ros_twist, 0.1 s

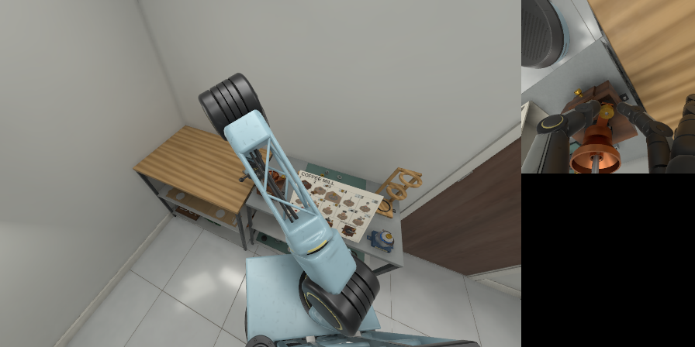R 665 161 112, 10 -12 -99, 89 46 3, 27, tips 0 -25 175, 30 125 157, 0 25 178, -30 125 157. Base. Camera 17 198 986, 64 -5 -77, -8 -100 0

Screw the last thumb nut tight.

twist: {linear: {x: 0.015, y: -0.041, z: -0.017}, angular: {x: 0.32, y: 0.15, z: 0.74}}
gripper: {position: 0.030}
thumb: {thumb_x: 0.000, thumb_y: 0.000, thumb_z: 0.000}
index: {index_x: 0.000, index_y: 0.000, index_z: 0.000}
middle: {middle_x: 0.000, middle_y: 0.000, middle_z: 0.000}
ring: {ring_x: 0.000, ring_y: 0.000, ring_z: 0.000}
cmd_vel: {linear: {x: 0.000, y: 0.000}, angular: {z: 0.00}}
